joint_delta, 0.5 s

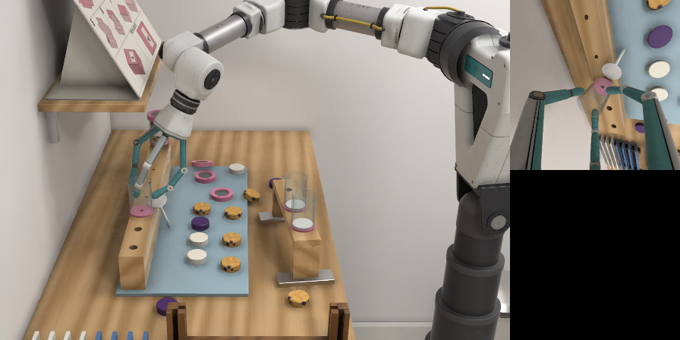R joints 99 42 -106 83 -100 57 97, 714 -177 147, 46 7 -88, -57 79 -24, 49, tips 0 -31 199, 27 16 199, -27 16 199. Torso joints 411. Base. Camera 685 1235 868, -14 -89 -43, -99 15 1

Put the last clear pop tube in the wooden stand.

R503500502499502503498486t500511498i484491496m515490496 B500500500
